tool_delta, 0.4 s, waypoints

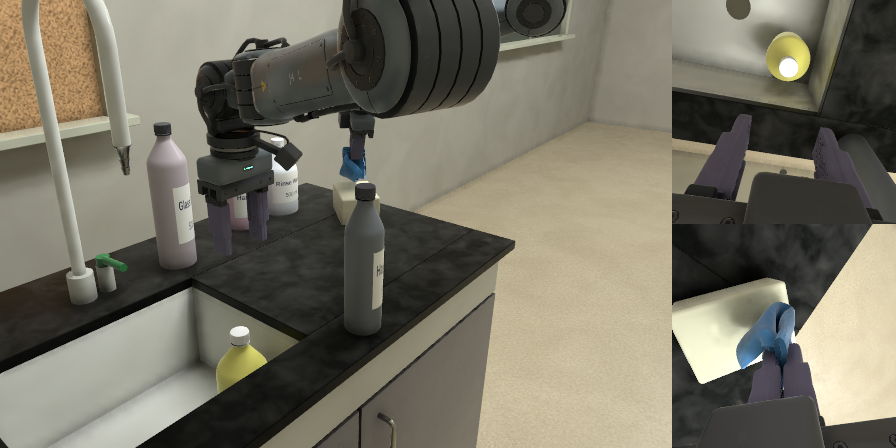R 47 350 1275, -6 92 38, -14 -38 91, 7. L -135 324 725, 0 100 0, 64 0 77, 55. Base. Camera 503, 0 39 92, 100 0 0

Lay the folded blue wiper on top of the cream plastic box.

R500466529504500499493 L500500500500500500500 B500500500
